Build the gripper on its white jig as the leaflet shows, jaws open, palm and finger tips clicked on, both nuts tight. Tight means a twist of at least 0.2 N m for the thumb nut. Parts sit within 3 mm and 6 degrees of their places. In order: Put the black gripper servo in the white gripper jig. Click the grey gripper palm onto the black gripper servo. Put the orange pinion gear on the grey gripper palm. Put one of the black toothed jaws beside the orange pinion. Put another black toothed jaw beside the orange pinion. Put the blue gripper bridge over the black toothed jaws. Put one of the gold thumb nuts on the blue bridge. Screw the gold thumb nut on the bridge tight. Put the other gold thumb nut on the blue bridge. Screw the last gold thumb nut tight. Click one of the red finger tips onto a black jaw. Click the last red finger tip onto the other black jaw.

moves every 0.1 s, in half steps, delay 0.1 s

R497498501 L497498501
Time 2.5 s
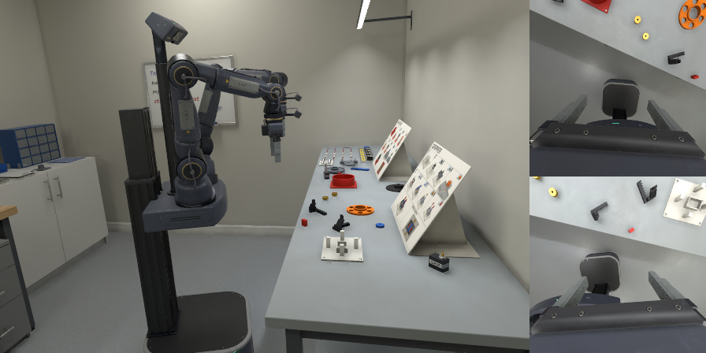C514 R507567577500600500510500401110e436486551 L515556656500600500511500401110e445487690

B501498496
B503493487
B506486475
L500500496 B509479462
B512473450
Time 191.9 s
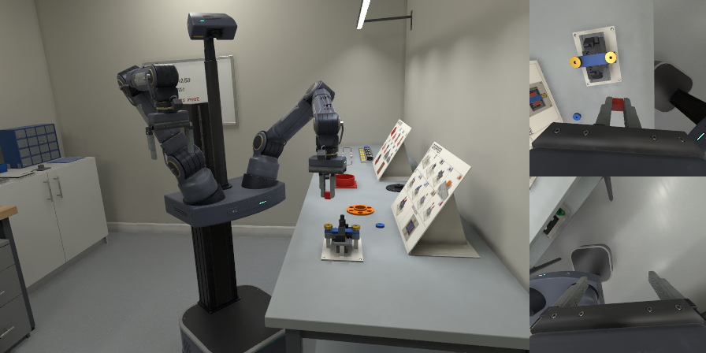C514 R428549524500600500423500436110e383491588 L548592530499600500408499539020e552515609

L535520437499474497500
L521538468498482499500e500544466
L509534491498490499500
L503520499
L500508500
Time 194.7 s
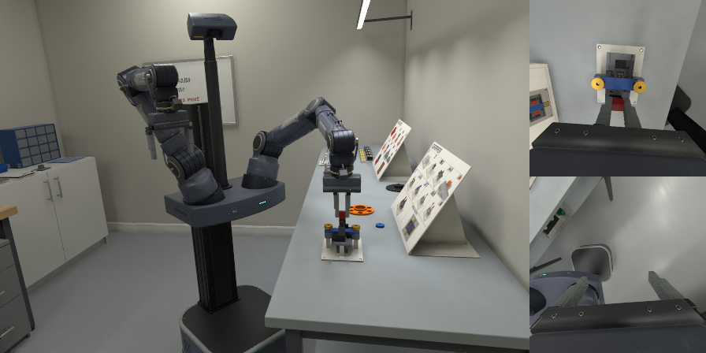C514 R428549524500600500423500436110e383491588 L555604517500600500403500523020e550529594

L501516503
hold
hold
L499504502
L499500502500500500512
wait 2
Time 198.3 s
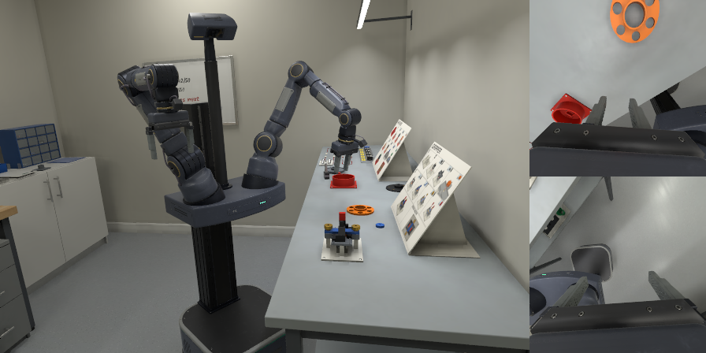C514 R428549524500600500423500436110e383491588 L576594630487597521415500448041e540492662

L520498630509476505500
L520500635508474506500
L520500635508474506500
L522498631508474506500
L521498633508474506500
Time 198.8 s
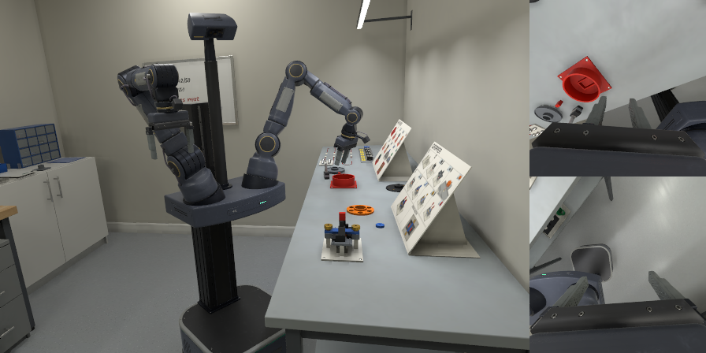C514 R428549524500600500423500436110e383491588 L582594665476594523429500430041e536491668

L520500630506476505500
L520500630506476505500e533524524
L521500633506474505500
L522500631505474507500
L520500630505474507500
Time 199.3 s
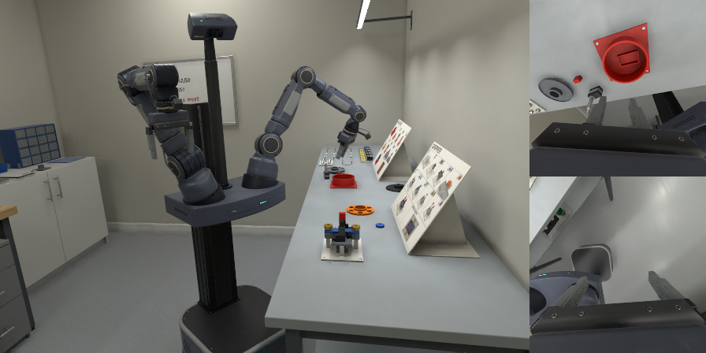C514 R428549524500600500423500436110e383491588 L588594700465591521448500415041e543496673

L519510627505476507500
L517522624505476507500
L514550595505476507500
L508574563503478506500
L503578529502484505500
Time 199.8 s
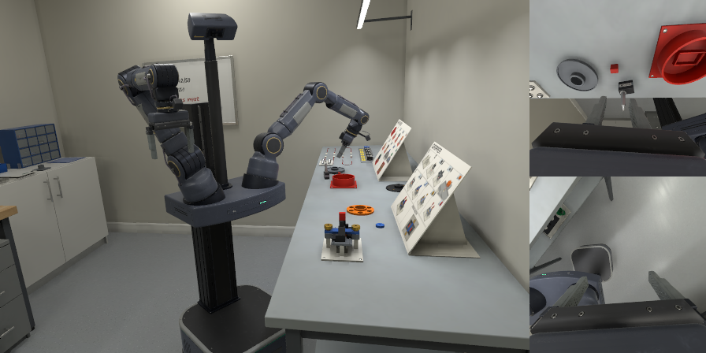C514 R428549524500600500423500436110e383491588 L593602729455588515468500405041e558513683

L501562507503488504500
L499534497
L499512497
hold
hold
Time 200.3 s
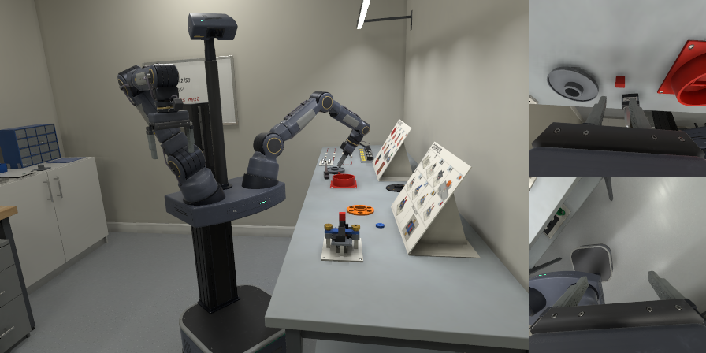C514 R428549524500600500423500436110e383491588 L593613731451587512475500403041e564524687

hold
hold
L497498496
L496498495
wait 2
L499518497500492500500
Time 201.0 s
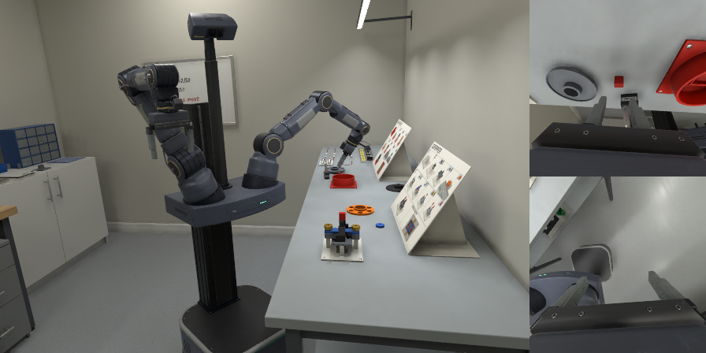C514 R428549524500600500423500436110e383491588 L593613731452587513475500403041e564523686

L499538497500484500500
L498546499500484500500
L500540500
L500534500501496498500
L498526499
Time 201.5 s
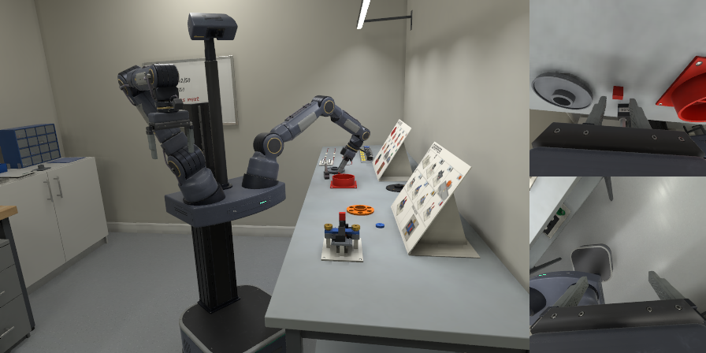C514 R428549524500600500423500436110e383491588 L593621730450586508484500401041e567530688

L498514499
hold
hold
L498498499
L498498499500500500460
hold
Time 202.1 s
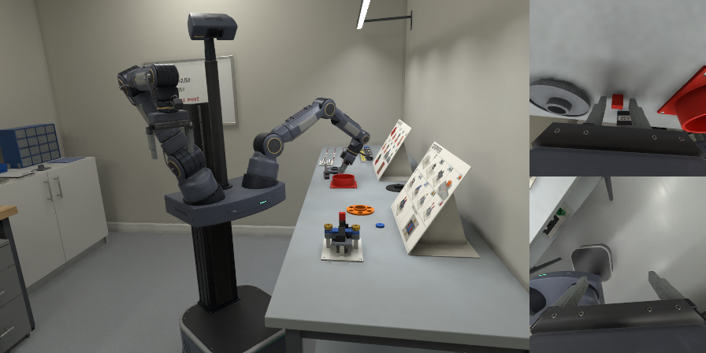C514 R428549524500600500423500436110e383491588 L593625730451587508485500401041e568532689

hold
hold
hold
hold
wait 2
L497470501
